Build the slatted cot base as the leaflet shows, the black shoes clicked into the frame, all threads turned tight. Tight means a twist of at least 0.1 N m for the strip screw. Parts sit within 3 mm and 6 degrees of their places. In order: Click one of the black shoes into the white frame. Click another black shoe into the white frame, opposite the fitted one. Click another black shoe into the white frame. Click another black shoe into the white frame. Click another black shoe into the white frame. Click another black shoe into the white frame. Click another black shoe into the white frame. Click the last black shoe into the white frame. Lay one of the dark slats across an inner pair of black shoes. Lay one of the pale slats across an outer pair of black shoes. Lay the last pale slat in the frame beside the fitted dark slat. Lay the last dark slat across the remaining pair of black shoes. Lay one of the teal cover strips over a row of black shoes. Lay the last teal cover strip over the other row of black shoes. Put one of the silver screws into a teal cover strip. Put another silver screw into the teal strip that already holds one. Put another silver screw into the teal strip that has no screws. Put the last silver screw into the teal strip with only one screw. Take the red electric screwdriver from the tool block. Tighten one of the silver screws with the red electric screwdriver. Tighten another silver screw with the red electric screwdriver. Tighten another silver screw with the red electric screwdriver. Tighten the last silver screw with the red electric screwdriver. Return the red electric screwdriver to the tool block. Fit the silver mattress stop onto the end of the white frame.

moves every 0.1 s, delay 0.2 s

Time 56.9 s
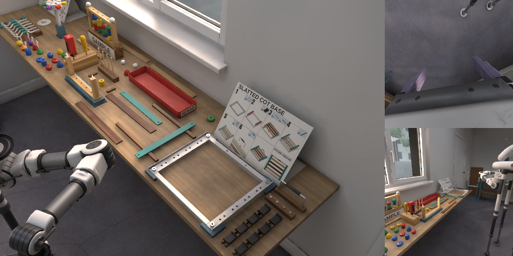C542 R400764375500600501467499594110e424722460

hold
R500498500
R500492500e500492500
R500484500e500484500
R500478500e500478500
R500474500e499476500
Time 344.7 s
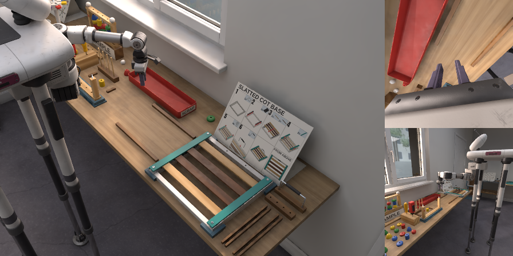C542 R439776632500600501493501400030e347713636

B505457500
B505456500
B506456500
B506456500
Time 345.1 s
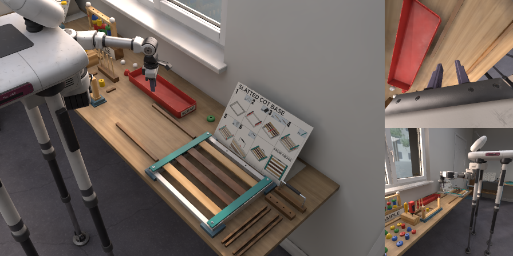C542 R455776619500600501493501400030e365713621

B505456500
B505457500
B505458500
B505459500
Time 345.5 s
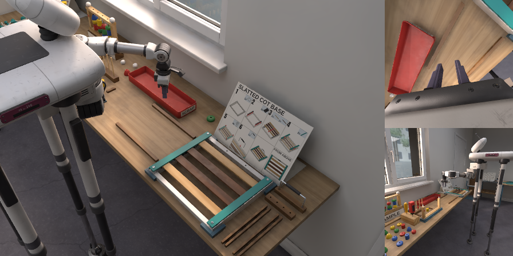C542 R468777608500600501493501400030e376713612

B505461500
B505463500
B504465500
B504467501
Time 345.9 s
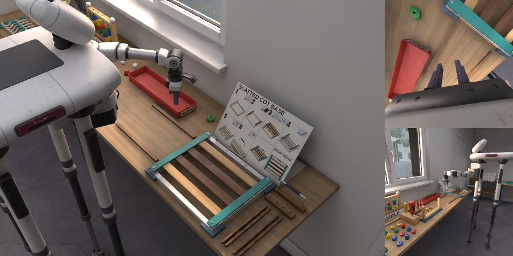C542 R481776596500600501493501400030e390713600

B503470501
B503473500
B503476500
B503480500
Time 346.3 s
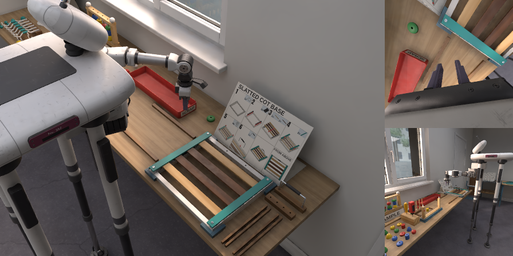C542 R492777587500600501493501400030e400713590

B502484500
B501487500
B501491500
B501495500
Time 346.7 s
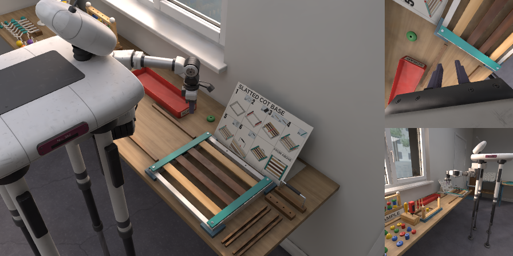C542 R498777582500600501493501400030e407713584

hold
hold
hold
hold
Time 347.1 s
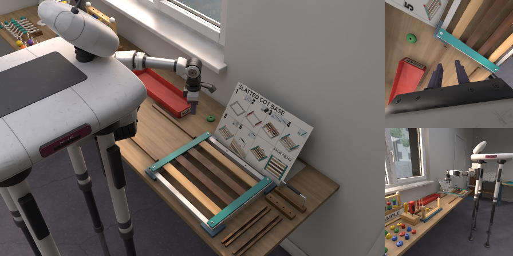C542 R499777581500600501493501400030e409713583

hold
R509502492500502500500
R519504484500504500500
R530507474500507500500
R538509468500509500500
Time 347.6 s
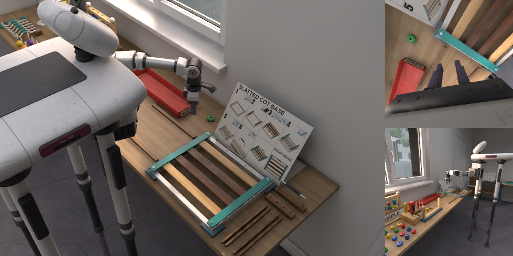C542 R501777579500600501492501400030e411713583

R543509463500510500500
R545509461500510500500
R546510460500511500500
R546510461500511500500e557511496
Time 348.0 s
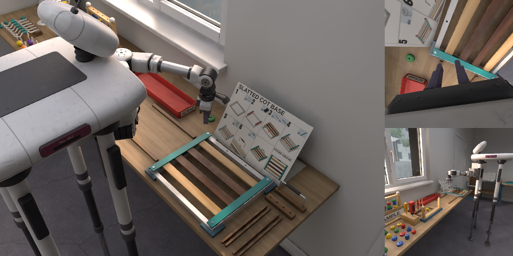C542 R516780566500600501480501402030e429715586

R546510460499511499500e555512492
R546510460499511499500
R545510460500511500500
R546509461500511500500
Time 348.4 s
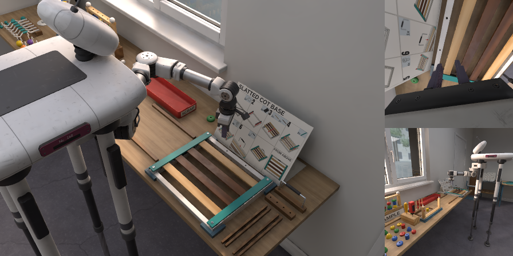C542 R539785547500600500462500407030e461719583

R546509461500510499500
R546510461500510499500
R546510460500511499500
R546510460500511499500
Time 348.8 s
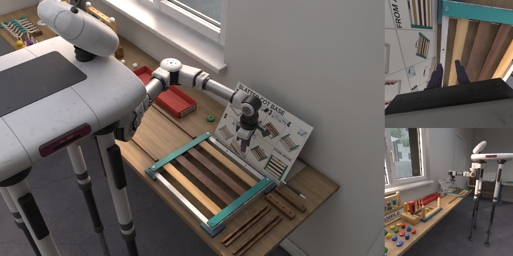C542 R557789532499600501450500414030e479721576

R546509461500511499500
R545509462500511499500
R542509465500510499500
R538509470500508499500
